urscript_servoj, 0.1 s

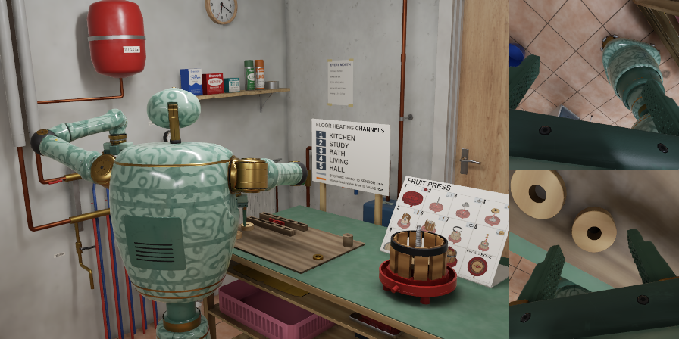R joints 83 22 -92 97 -134 103 28, 448 -66 68, 0 -1 -100, 25 -97 1, 68. L joints 155 73 -132 117 152 -121 81, 361 376 295, 0 0 -100, 0 -100 0, 110. Torso joints 387. Base. Camera -1399 -614 714, 95 23 -21, 23 -97 -3
servoj([1.4566, 0.3910, -1.6058, 1.6853, -2.3316, 1.7944, 0.4912]) # right
rq_move(96) # right
servoj([2.6971, 1.2758, -2.2989, 2.0387, 2.6589, -2.1153, 1.4098]) # left
rq_move(0) # left
set_torso([0.387])
set_base([0.000, 0.000, 0.0000])

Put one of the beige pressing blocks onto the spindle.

servoj([1.4278, 0.3914, -1.6160, 1.6691, -2.3514, 1.7619, 0.4954]) # right
servoj([2.6962, 1.2748, -2.2986, 2.0380, 2.6588, -2.1143, 1.4093]) # left
set_base([0.000, 0.000, -0.0003])
